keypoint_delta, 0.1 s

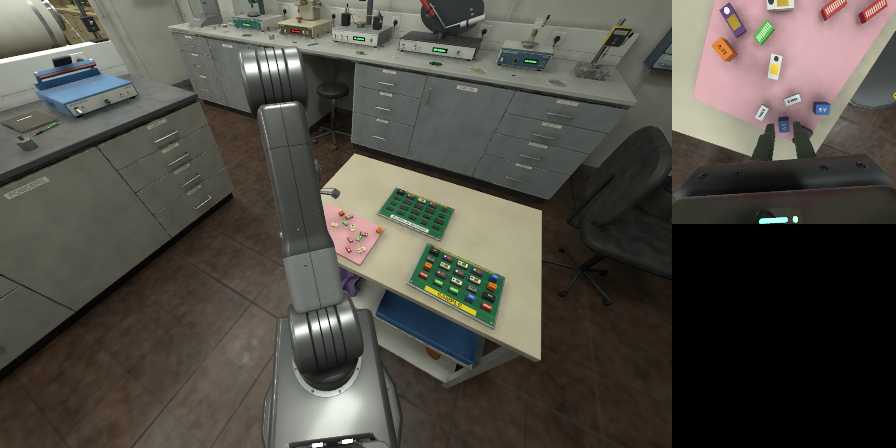R -87 687 630, -1 100 0, -2 0 -100, 26. Base. Camera 737, 0 75 66, 100 0 0

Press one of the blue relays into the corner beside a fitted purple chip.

R500513500 B500500500
